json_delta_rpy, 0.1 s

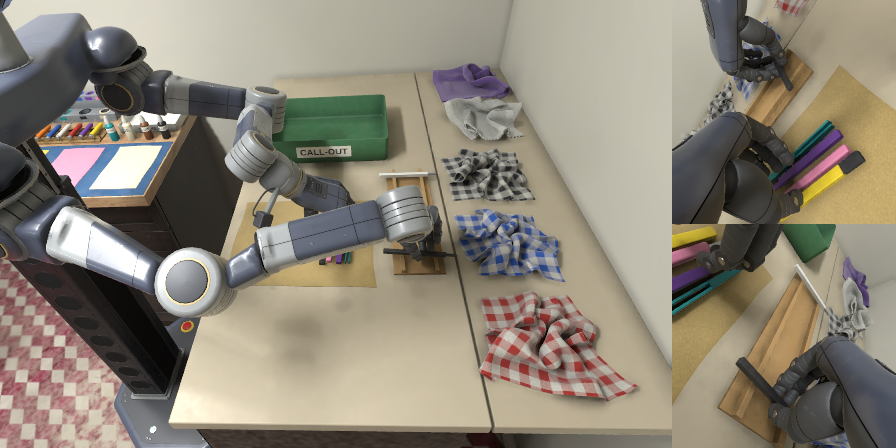R 697 -95 36, 27 0 -96, 1 100 0, 4, tips 16 37 124, 21 56 126, 3 56 125, -12 51 121, -27 52 109. L 528 -32 44, 2 27 -96, -100 7 0, 26, tips 15 -26 124, 21 -67 125, 4 -67 125, -13 -68 121, -27 -70 109. Base. Camera 602 -637 641, -7 71 -70, 100 4 -7

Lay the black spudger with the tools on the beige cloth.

{"right": {"position": {"x": 0.3, "y": 0.1, "z": 5.1}, "grip": 0.00}, "left": {"position": {"x": 1.5, "y": 3.8, "z": 5.6}, "rotation": {"roll": 0.0, "pitch": 0.0, "yaw": -0.9}}}
